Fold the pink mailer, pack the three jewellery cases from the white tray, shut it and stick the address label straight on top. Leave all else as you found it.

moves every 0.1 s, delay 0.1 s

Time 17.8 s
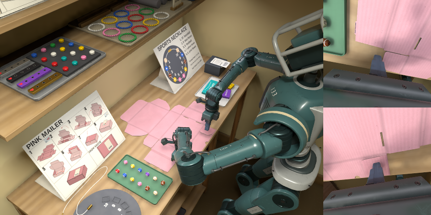C542 R556771512492599488553514583000e612694569 L520774453500600500554500584000e520685386

L504503508
L506503512
L507501512
L506495509
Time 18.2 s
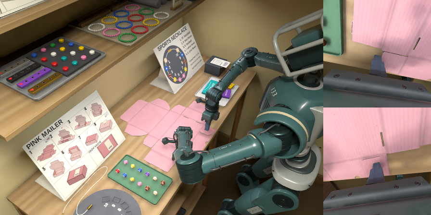C542 R556771512492599488553514583000e612694569 L521774455499600498554502584000e520686388

L506487509
L507481511503501498500
L508480513505501497500
L509481515507500496500
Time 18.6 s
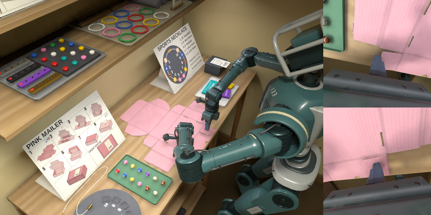C542 R556771512492599489553514583000e612694569 L522767456500600500554500584000e520684387

L512481519508500495500
L517486527508501495500e497496507
L521494534507501495500
L521504535504500497500
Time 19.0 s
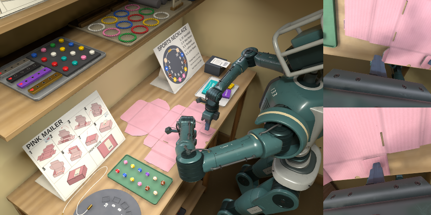C542 R556771512492599488553514583000e612694569 L528761466506599509554489583000e519682390

L518511531
L516519526
L512525521
L507524511
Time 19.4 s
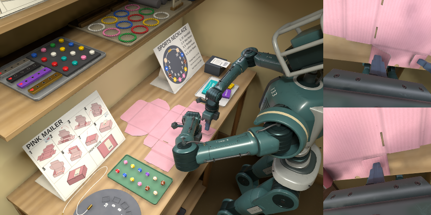C542 R556771512492599488553514583000e612694569 L535768477507599511553487584000e517688402

L502517504
L499508500
hold
hold
